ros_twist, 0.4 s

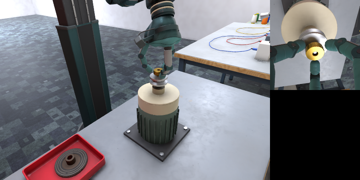R 551 -240 998, -12 10 -99, -76 63 15, 38, tips 0 -27 152, 24 14 152, -24 14 152. Base. Camera 774 -670 1224, -51 68 -53, 82 57 -5

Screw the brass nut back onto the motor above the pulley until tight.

twist: {linear: {x: 0.000, y: 0.002, z: 0.000}, angular: {x: 0.00, y: 0.00, z: -0.01}}
gripper: {position: 0.023}
thumb: {thumb_x: 0.000, thumb_y: 0.022, thumb_z: 0.000}
index: {index_x: -0.022, index_y: -0.012, index_z: 0.000}
middle: {middle_x: 0.021, middle_y: -0.012, middle_z: 0.000}
cmd_vel: {linear: {x: 0.000, y: 0.000}, angular: {z: 0.000}}
